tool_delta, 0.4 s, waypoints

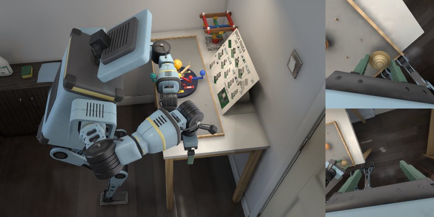R 71 978 605, 0 100 0, 11 0 -99, 110. L 6 1247 899, 0 100 -1, -81 0 -59, 57. Base. Camera 1299, -2 77 63, 100 3 0

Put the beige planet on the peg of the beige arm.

R500500500 L487483418500500500498 B500500500
